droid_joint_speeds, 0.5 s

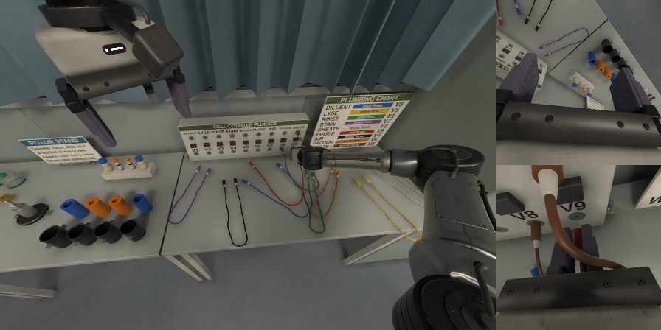R joints 74 84 -99 104 17 -51 -86, 512 -605 66, 68 -48 -55, -58 -82 0, 12. L joints 137 -1 -106 64 139 -98 62, 471 -76 477, 0 0 -100, 0 100 0, 94. Torso joints 257. Base. Camera 220 -51 605, 51 -44 -74, -65 -76 0

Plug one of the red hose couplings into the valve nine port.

[0.00, -0.02, 0.01, -0.06, -0.01, 0.04, -0.01, 1.00, 0.00, 0.00, 0.00, 0.00, 0.00, 0.00, 0.00, 0.00, 0.000, 0.000, 0.000, 0.000]
